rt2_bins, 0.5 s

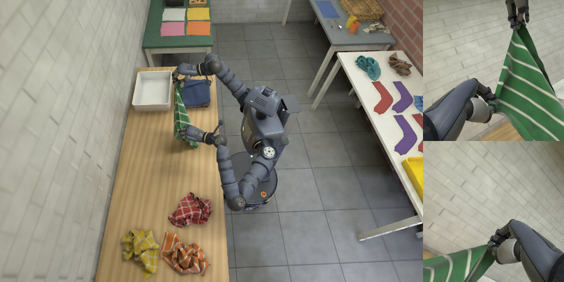R 506 -138 584, 60 -13 -79, 78 -16 61, 0, tips 17 46 122, 21 57 126, 4 52 125, -13 48 121, -28 49 109. L 501 50 397, 51 -50 -70, -70 23 -68, 0, tips 14 -49 121, 21 -56 125, 4 -60 125, -13 -53 122, -28 -56 109. Base. Camera 481 768 1423, -9 -52 -85, -98 18 -1

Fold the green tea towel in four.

0 139 136 129 128 122 113 255 128 128 128 128 128 128 128 128 128 128 128 128 128 128 128 132 117 104 80 159 139 255 128 128 128 128 128 128 128 128 128 128 128 128 128 128 128 128 128 128
